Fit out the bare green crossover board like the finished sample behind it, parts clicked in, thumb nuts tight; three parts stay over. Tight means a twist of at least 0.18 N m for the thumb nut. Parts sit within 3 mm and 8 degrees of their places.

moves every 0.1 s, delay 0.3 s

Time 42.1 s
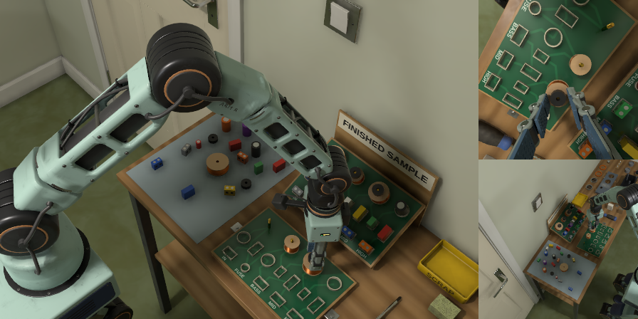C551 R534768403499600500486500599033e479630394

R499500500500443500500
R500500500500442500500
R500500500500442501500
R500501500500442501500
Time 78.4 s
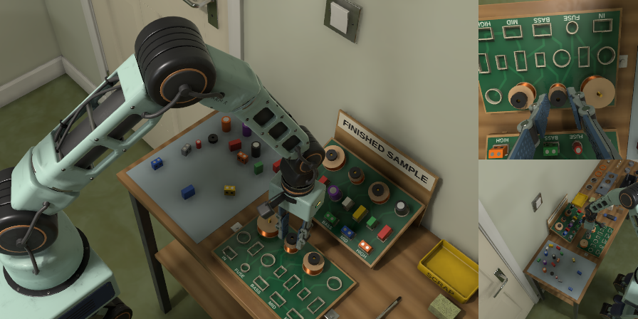C551 R523768416500600500413500550033e476627394

R500500500501442500500
R499500500501442500500
R500500499500442500500
R501500500500442500500
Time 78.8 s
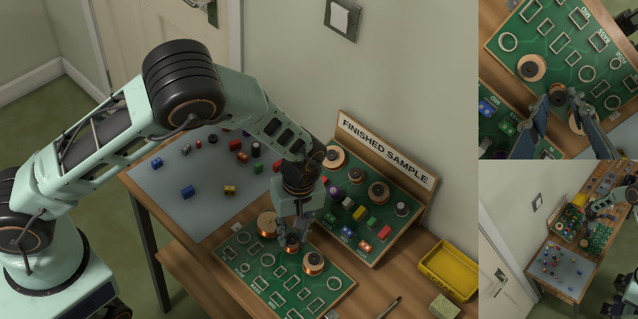C551 R524768416499600500406499465033e479629385

R500501500500442500500
R500501500500441500500
R499500500500441500500
R500500500500443500500
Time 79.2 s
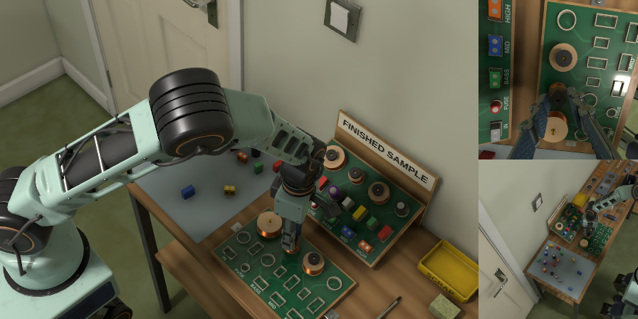C551 R523768416499600500467500406033e482631375

R500500500500452500500
R501500500500464500467
R500500500500479500500
hold
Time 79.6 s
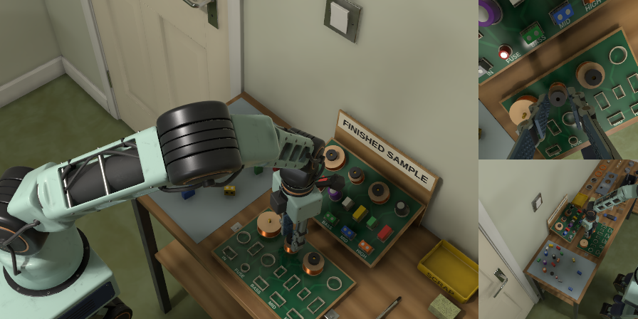C551 R523768416500600500550500414033e484636367

hold
R500500500
hold
hold
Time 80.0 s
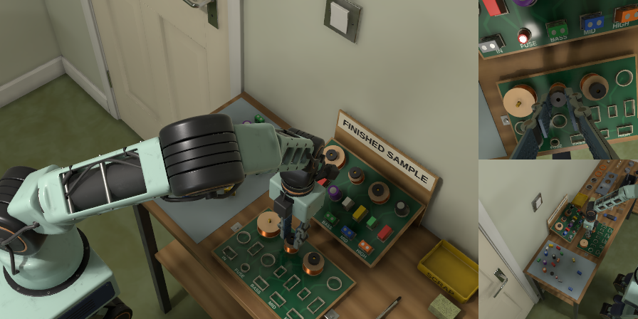C551 R523768416500600500571500430024e485638364

hold
R500500500500514500500
R500500500500531500500
R500500500500545500500
R500500500500553500500
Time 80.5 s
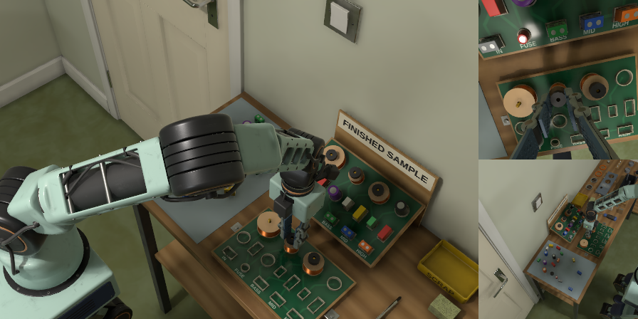C551 R523768416500600500569500428024e485638364

R500500500500557500500
R500500500500558500500
R500500500500558500500
R500500500500558500500
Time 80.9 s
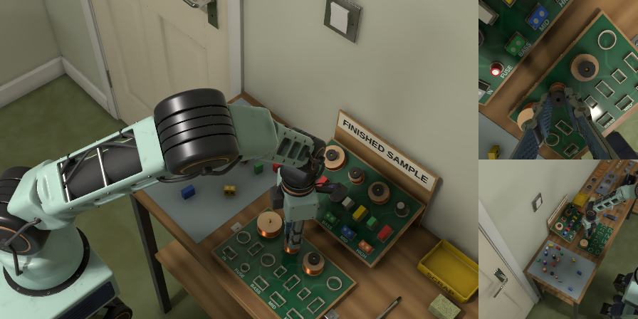C551 R523768416499600500506500400024e484634370

R500500500500558500500
R500500500500558500500
R500500500499558500500
R500500500499558500500
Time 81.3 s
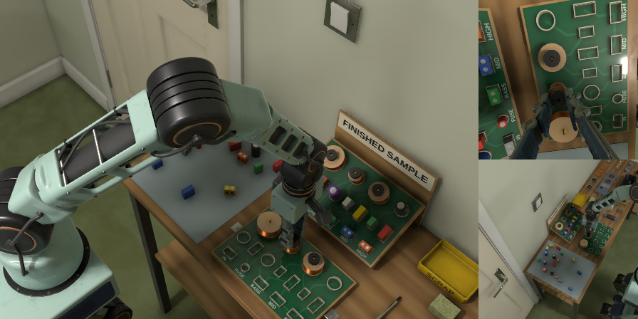C551 R523768416499600500426500433024e481630379

R500500500500558500500
R500500500500559500500
R500500501499557500500
R500500501499558500500
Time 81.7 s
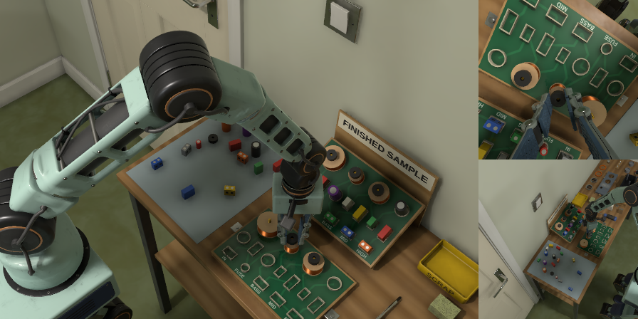C551 R523768415499600500401499515024e478628388

R500500500500558500500
R500500500500558500500
R500500500500557500500
R500500500500557500500
